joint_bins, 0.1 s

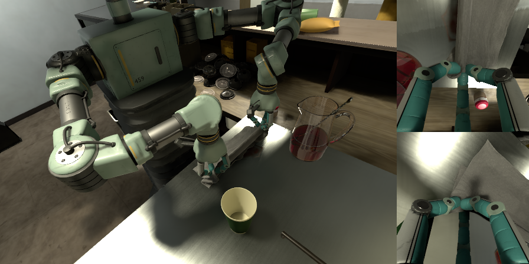R joints 80 16 -88 102 -134 111 130, 442 -16 996, -3 0 -100, -16 99 0, 4, tips 0 -12 143, 4 1 142, -11 9 145. L joints 93 53 -106 121 -121 93 -99, 409 250 998, -3 -1 -100, -76 -65 3, 3, tips 0 12 145, 13 -4 144, -3 -2 146. Torso joints 468. Camera 769 -218 1519, -65 35 -68, 59 79 -15

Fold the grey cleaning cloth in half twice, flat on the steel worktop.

131 128 131 132 134 134 129 32 128 128 128 128 128 128 128 128 128 132 130 131 133 136 133 128 46 128 128 128 128 128 128 128 128 128 128
